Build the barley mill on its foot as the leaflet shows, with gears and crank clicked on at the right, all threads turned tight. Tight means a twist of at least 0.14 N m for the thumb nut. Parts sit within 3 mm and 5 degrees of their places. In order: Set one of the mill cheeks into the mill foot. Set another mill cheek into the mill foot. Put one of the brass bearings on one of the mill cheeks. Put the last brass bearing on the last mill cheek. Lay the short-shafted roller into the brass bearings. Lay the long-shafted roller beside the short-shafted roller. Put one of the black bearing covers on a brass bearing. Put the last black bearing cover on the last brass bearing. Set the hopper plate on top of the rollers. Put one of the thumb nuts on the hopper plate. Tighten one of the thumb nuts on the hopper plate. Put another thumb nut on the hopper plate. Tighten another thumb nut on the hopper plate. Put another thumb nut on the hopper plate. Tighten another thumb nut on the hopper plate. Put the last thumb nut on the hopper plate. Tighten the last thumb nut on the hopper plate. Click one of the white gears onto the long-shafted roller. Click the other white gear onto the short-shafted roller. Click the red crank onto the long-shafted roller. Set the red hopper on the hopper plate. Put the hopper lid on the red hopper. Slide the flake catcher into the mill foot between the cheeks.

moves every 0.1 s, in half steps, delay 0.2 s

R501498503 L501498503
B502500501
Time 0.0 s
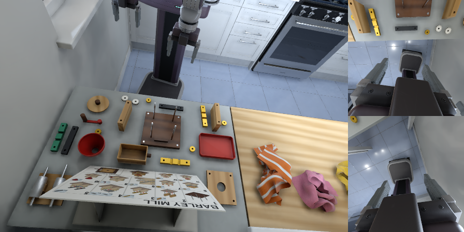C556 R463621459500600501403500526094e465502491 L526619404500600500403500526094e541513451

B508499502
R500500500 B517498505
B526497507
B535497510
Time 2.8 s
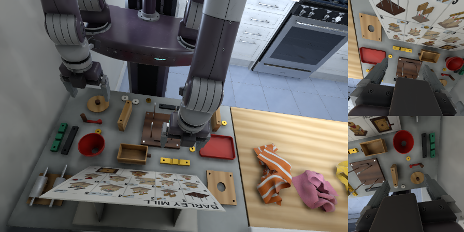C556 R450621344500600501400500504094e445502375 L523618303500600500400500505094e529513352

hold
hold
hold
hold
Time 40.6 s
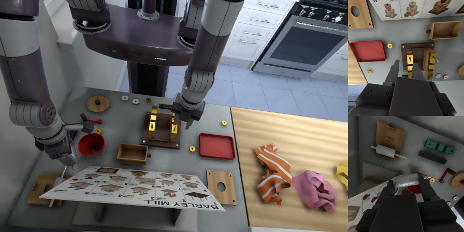C556 R440646305500600500454500589065e438532344 L530634329499600499405499531035e530510350

R591464560501460498500 L576476451499518497500
R591468560501462498500 L563480460499514497500
R594472559501462498500 L548484471499510497500
R594474557501462498500 L535488480499508497500
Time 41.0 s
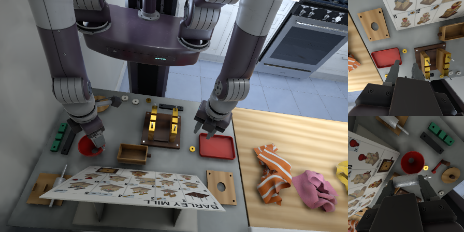C556 R458639318499600500431499572065e449523353 L547629319499600500410499543035e541509351

R597480556501460498500 L519492489
R600484555503462499500
R599492552503462499500
R602498547501462498500
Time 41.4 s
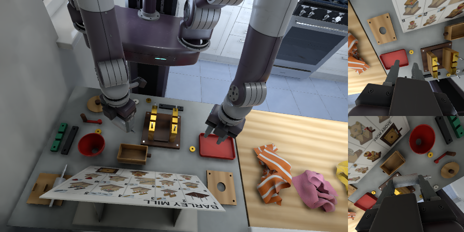C556 R478634330499600500414499550065e460518362 L553627315500600500412500547035e545510351

R604506543499460497500
R602514538499462497500
R593522534501464498500
R578524528501470498500
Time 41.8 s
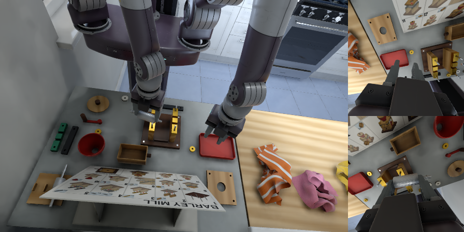C556 R499635339499600500403499525065e473519367 L553627315500600500412500547035e545510351

R551526519501478498500 L497498501
R526524511498488499500
R507522504
R501516503
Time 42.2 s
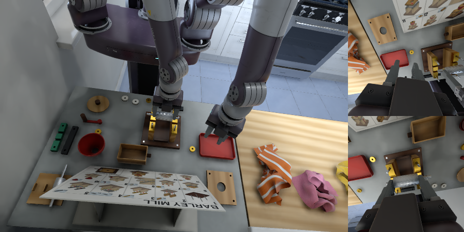C556 R513641344499600501400499506065e483525369 L553627315500600500412500547035e545510351

R499514502
R499510502
R499506502
R496502503
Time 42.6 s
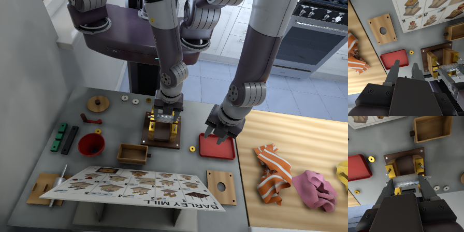C556 R513645344499600500400499505065e485528368 L553627315500600500412500547035e545510351

hold
hold
R499496502
hold
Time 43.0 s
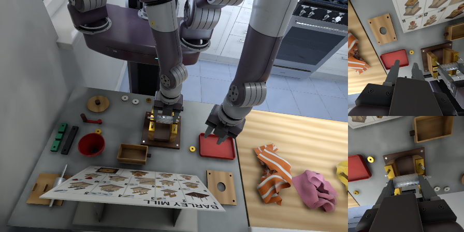C556 R513646344499600500400499505065e486529368 L553627315500600500412500547035e545510351

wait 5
R496498503 L496498503
R495498502
hold
hold
R499496502
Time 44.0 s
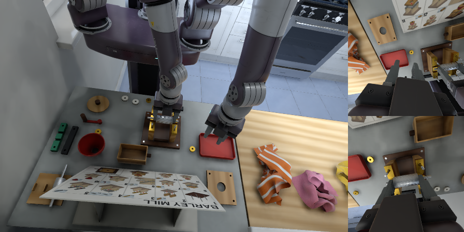C556 R513647344499600500400499505065e486530367 L553627315500600500412500547035e545510351

R499498502
R498504504500498500500
R496512503
R496516503
R499518502
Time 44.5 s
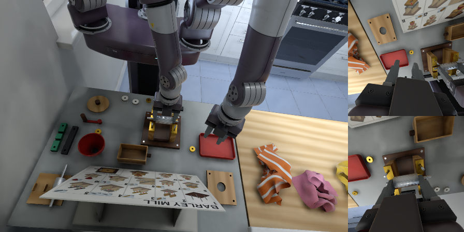C556 R513648344499600500400499504065e486530367 L553627315500600500412500547035e545510351

R498516504
R499512502
hold
hold
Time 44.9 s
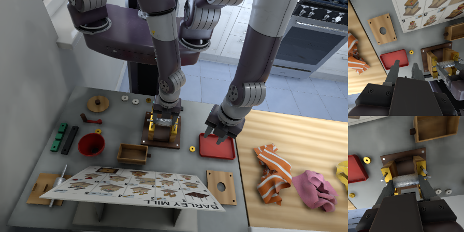C556 R513652345499600500400499504065e487533366 L553627315500600500412500547035e545510351

R499498502
hold
R497500501500500500513
hold
hold
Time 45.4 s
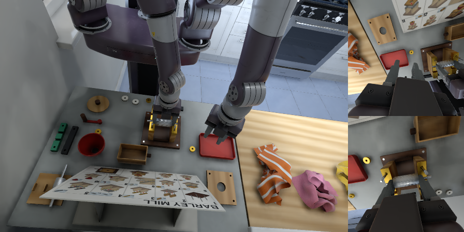C556 R513653344499600500400499504067e488534366 L553627315500600500412500547035e545510351

R498500504
hold
hold
R492478503502504501500
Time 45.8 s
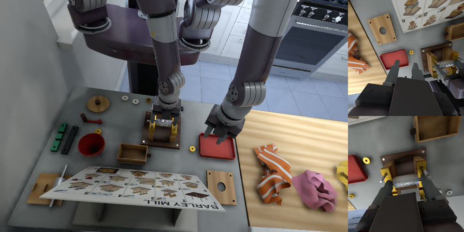C556 R513653344499600500400499504078e488534366 L553627315500600500412500547035e545510351

R480458503503510499500
R451450504503522499500
R420452507503532499508
R402458507503538499500
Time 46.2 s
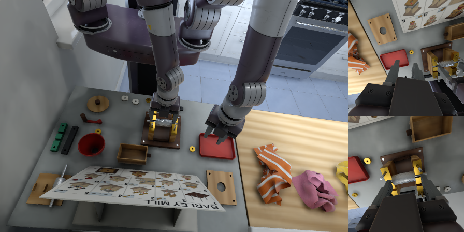C556 R510648345500600502400500510078e485531366 L553627315500600500412500547035e545510351

R397462504504538500500
R394470496504538500500
R396478488504538500500
R395484476505538498500
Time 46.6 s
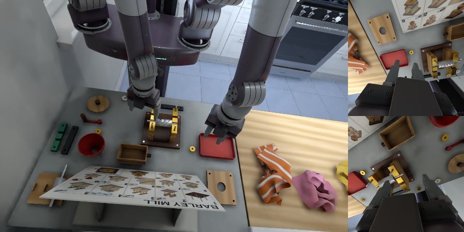C556 R490639345502600504406500535086e472520367 L553627315500600500412500547035e545510351

R398492466505538498500
R401502457504538500500
R405508449503538499500
R410516443504538497500
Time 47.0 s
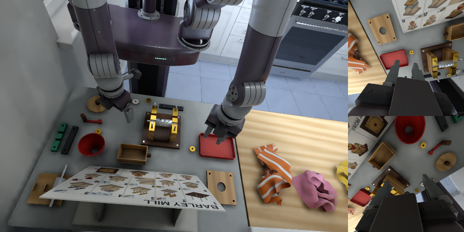C556 R470637339506600507420501560086e458516364 L553627315500600500412500547035e545510351

R416522435504538497500
R423528430504538497500
R429532424502540496500
R436536423502538496500
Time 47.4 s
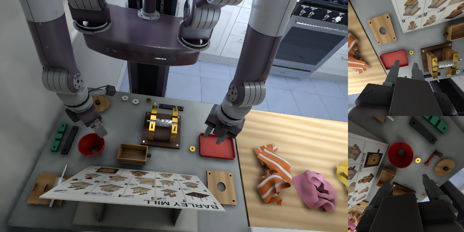C556 R453640326510599508439500579086e445521355 L553627315500600500412500547035e545510351

R440538423502538496500 L499498502
R443540417501538494500
R447542415501538494500
R451544415501538494500
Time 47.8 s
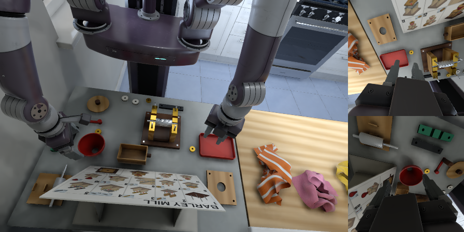C556 R440648309516598507463499593086e435532345 L553627315500600500412500547035e545510351

R455546417499538493500
R458542423498534495500
R466536434498530495500
R476526450497522496500
